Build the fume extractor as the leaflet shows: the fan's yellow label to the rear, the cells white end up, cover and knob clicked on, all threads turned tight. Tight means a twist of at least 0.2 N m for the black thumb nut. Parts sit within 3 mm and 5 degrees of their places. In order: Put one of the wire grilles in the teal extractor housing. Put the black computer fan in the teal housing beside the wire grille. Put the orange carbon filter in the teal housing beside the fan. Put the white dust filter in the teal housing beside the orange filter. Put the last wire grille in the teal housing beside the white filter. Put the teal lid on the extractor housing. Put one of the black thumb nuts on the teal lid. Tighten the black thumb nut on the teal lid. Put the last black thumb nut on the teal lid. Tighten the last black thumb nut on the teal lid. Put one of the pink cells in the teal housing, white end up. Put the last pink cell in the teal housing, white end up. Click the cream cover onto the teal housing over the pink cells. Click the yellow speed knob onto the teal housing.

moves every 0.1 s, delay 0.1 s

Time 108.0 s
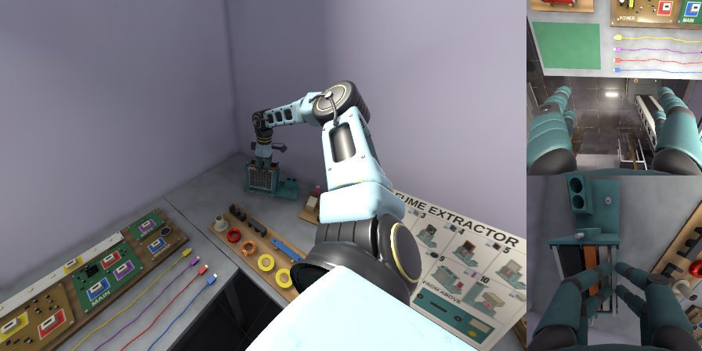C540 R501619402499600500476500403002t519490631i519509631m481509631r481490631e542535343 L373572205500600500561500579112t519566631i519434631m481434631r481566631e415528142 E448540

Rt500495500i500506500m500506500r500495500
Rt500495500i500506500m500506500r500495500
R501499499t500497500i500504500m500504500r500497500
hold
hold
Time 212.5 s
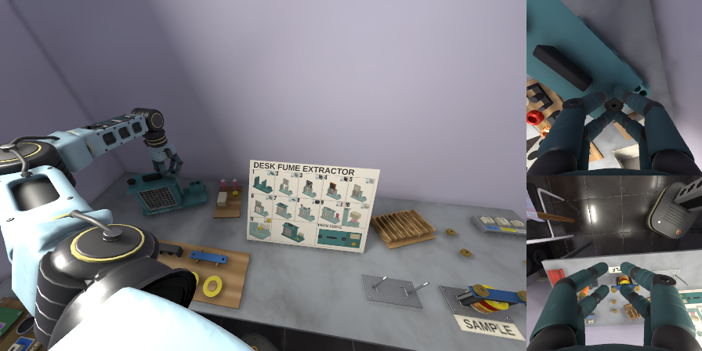C542 R657576234500600500402500521015t519484631i519516631m481516631r481485631e605518178 L409615382500600500557500582000t519505630i519494631m481494631r481505630e399551307 E536542

L500499499500576500500
L500499499500578500500
L500499499500579500500
L500499499500579500500
L500499499500578500500
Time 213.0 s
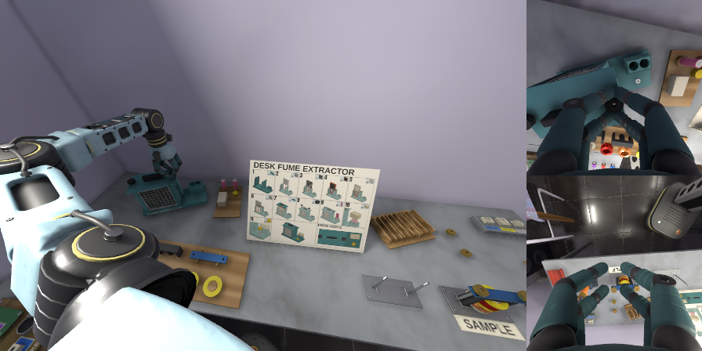C542 R657576234500600500402500521015t519484631i519516631m481516631r481485631e605518178 L409615382500600500600500503000t519505630i519494631m481494631r481506630e399550307 E536542

L500499499500578500500e499503500
L500499499500578500500
L500499499500579500500
L500499499500579500500
L500499499500579500500
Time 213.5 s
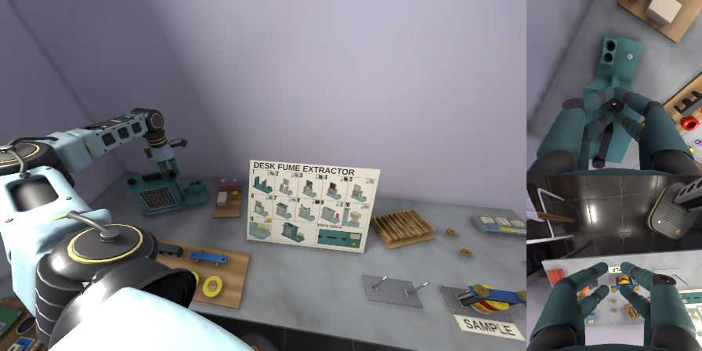C542 R657576234500600500402500521015t519484631i519516631m481516631r481485631e605518178 L409615382500600500538501407000t519505630i519494631m481495631r481506630e398551306 E536542

L500499499499578500500
L500499499499578500500
L500499499500579500500
L500499499500579500500
L500499499500579500500
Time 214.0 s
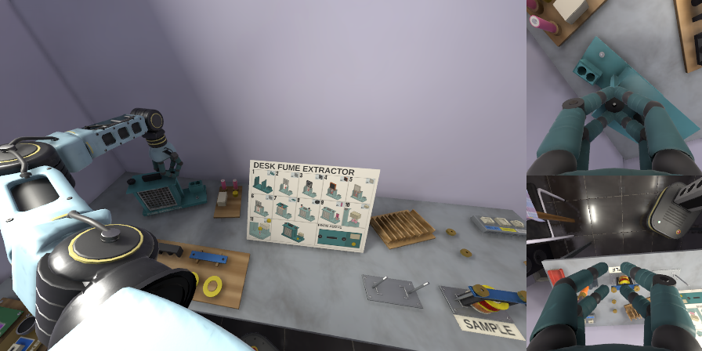C542 R657576234500600500402500521015t519484631i519516631m481516631r481485631e605518178 L409615382500600500434500425000t519505630i519494631m481495631r481506630e399551306 E536542

L500499499500578500500
L500499499500578500500
L500499499500578500500
L499499499500579500500
L500499499500579500500
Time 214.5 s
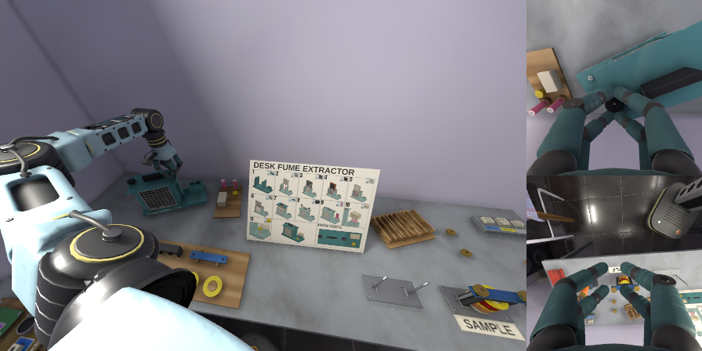C542 R657576234500600500402500521015t519484631i519516631m481516631r481485631e605518178 L409615382500600500403500525000t519505630i519494631m481495631r481506630e399551307 E536542

L500499499500579500500t500489495i500517491m500517491r500484492
L500499499500578500500t500496498i500508496m500508496r500493496e499504500
L500498499500567500500t500505500i500497499m500496499r500504500
L500498499500544500500t499509501i500492501m500492501r500508501
hold
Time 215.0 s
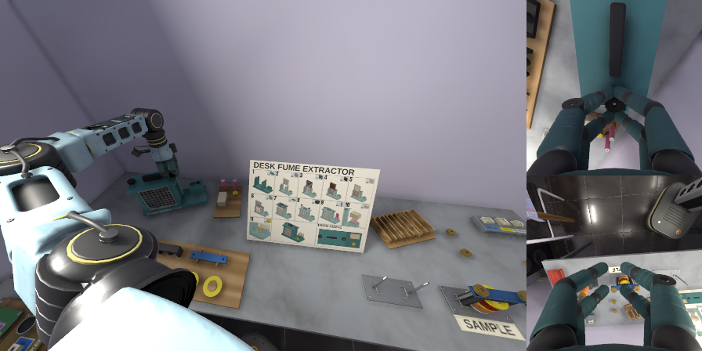C542 R657576234500600500402500521015t519484631i519516631m481516631r481485631e605518178 L409615382500600499468501595000t519505630i519494631m481494631r481506630e399551307 E536542

L500499499i500493501m500493501r500506501
Lt500502500i500497500m500496500r500503500
Lm500498500r500501500
L499499499501498500500
L499499499501479500500
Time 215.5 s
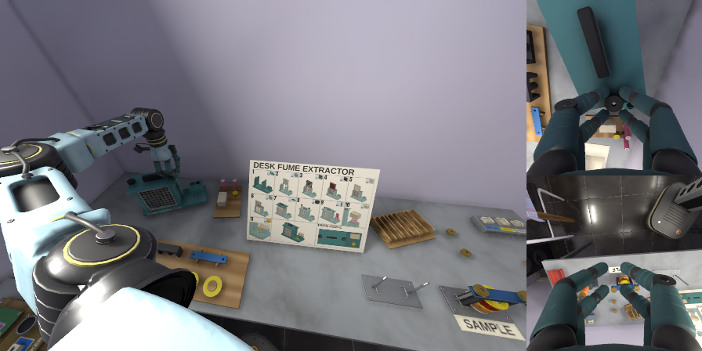C542 R657576234500600500402500521015t519484631i519516631m481516631r481485631e605518178 L409615382500600499496501600012t518514631i519486631m481486631r481514631e399552307 E536542

L500498499500456500500
L500498499500437500500
L500499499500429500500
L500499499500426500500
L500499499500425500500
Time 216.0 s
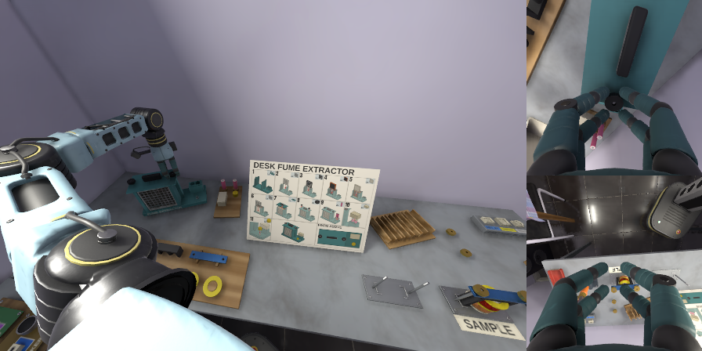C542 R657576234500600500402500521015t519484631i519516631m481516631r481485631e605518178 L409615382500600500450500587012t518514631i519486631m481486631r481514631e399551307 E536542

L500499499500425500500
L499499499500425500500
L499500499500425500500
L499500498500425500500
L500499499500425500500
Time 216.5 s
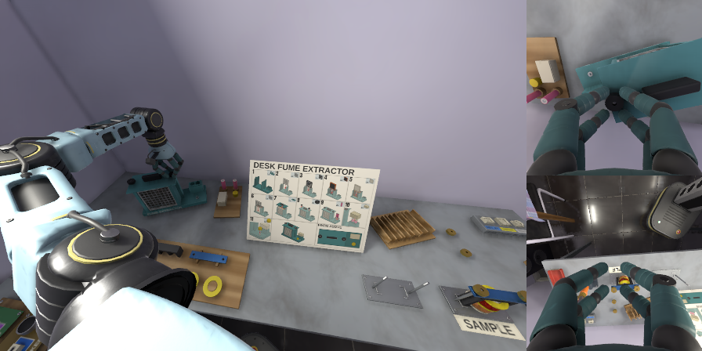C542 R657576234500600500402500521015t519484631i519516631m481516631r481485631e605518178 L409615382500600500400500499012t518514631i519486631m481486631r481514631e399551307 E536542

L500499499501425500500
L500499499500425500500
L500499499500425500500
L500499499500425500500
L500499499500425500500e499503500
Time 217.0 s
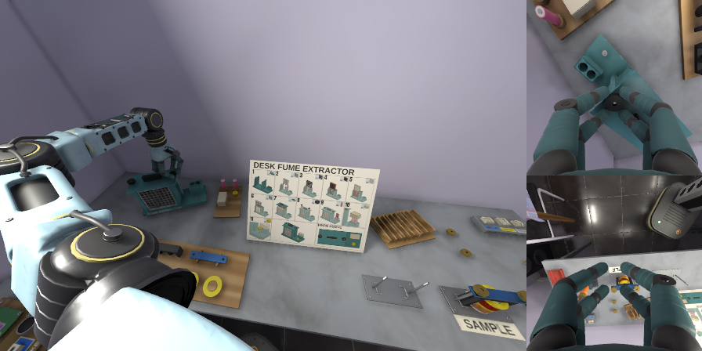C542 R657576234500600500402500521015t519484631i519516631m481516631r481485631e605518178 L409615382500600500461500408012t518514631i519486631m481486631r481514631e399550307 E536542

L500499499501425500500
L500499499501424500500
L500500498500424500500
L500500498500425500500
L500499499500425500500
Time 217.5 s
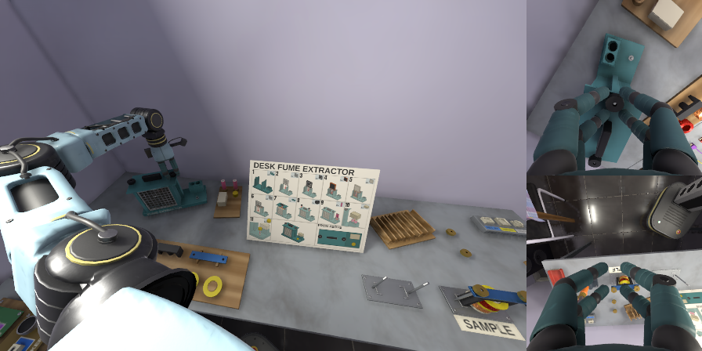C542 R657576234500600500402500521015t519484631i519516631m481516631r481485631e605518178 L409615382500600500562500422012t518514631i519486631m481486631r481514631e398551306 E536542

L500499499500425500500
L499499499500425500500
L499500499500425500500t500495500i500505500m500505500r500495500
L499500499500425500500m500506500
L500500499500427500500t500495500i500505500r500495500
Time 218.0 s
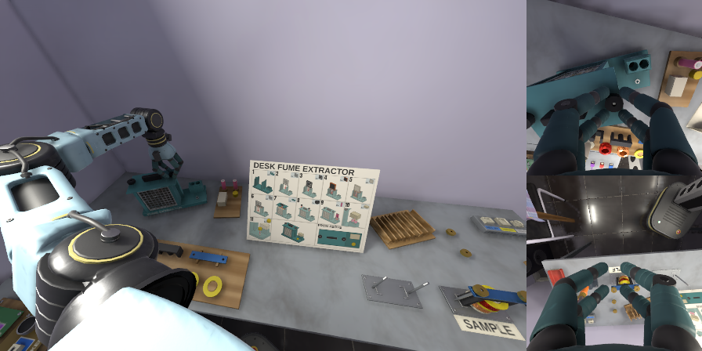C542 R657576234500600500402500521015t519484631i519516631m481516631r481485631e605518178 L409615382500600500599500516011t518514631i519486631m481486631r481513631e399551307 E536542

L500500499500446501500t500495500i500505500m500506500r500495500
L500500499500469501500t500495500i500505500m500506500r500495500
Lt500497500i500503500m500502499r500497500
L500500499t500494498i500508497m500510496r500492497
Lt500490495i500515493m500516492r500486493
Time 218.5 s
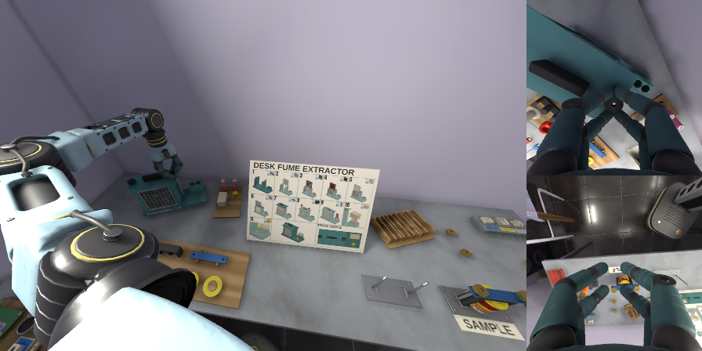C542 R657576234500600500402500521015t519484631i519516631m481516631r481485631e605518178 L409615382500600500567501574000t519507632i519492631m481492632r481507631e399551307 E536542

Lt500490495m500517492r500486493
L499500499500510500500
L500499499500532500500i500514493
L500499499500553499500
L500499499500566499500
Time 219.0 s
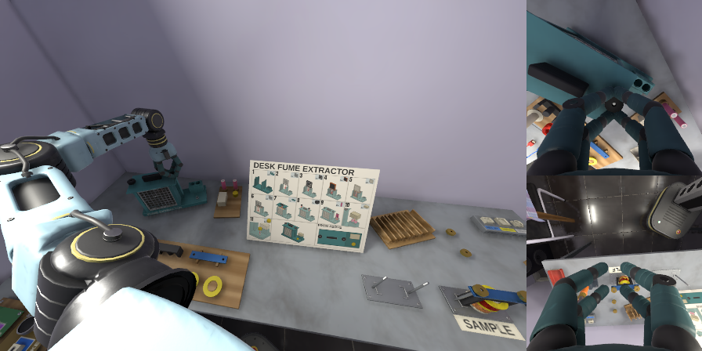C542 R657576234500600500402500521015t519484631i519516631m481516631r481485631e605518178 L409615382499600499574501567000t519505631i519494631m481494631r481506631e399551307 E536542

L499499499500571499500t500490495i500516492m500516492r500485492
L500499499500572500500t500489495i500518491m500518491r500483491
L500499499500573500500t500488494i500519489m500520489r500481490e499504500
L500499499500573500500
L500499499500573500500
